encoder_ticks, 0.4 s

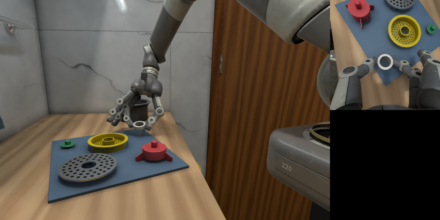R joints 66 43 -16 86 7 93 -94, 298 -493 50, 33 41 -85, 86 -49 9, 36, tips 0 -30 175, 30 94 176, 0 29 178, -30 99 175. Torso joints 652. Base. Camera 463 189 262, -34 -91 -23, -94 35 0
2795,2542,1869,3022,2130,3106,976,36,0,-30,175,30,94,176,0,29,178,-30,99,175,652,0,0,2048

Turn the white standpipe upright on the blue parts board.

2843,2597,1905,2963,2100,3206,911,21,0,-21,173,30,94,176,0,15,174,-30,99,175,652,0,0,2048
